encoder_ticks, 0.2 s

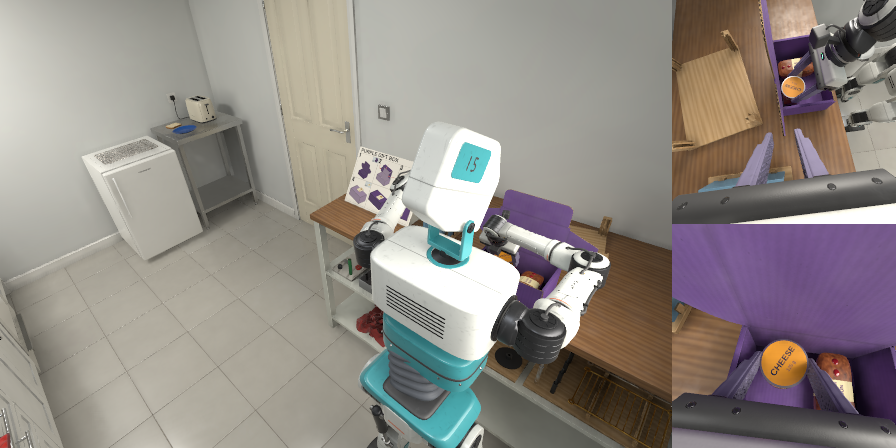R joints 87 5 -94 83 -124 80 82, 577 40 83, 53 0 -85, 0 -100 0, 79. L joints 96 21 -60 34 -92 107 -72, 625 205 251, 0 -38 -93, -100 0 0, 38. Torso joints 393. Base. Camera -594 -358 1034, 55 63 -56, 71 -70 -9
3036,2104,976,2991,635,2955,2986,79,3135,2283,1370,2438,1000,3260,1228,38,393,0,0,2048

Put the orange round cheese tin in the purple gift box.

3009,2101,957,2981,607,2930,2996,76,3134,2284,1370,2441,1000,3260,1229,38,394,0,0,2048
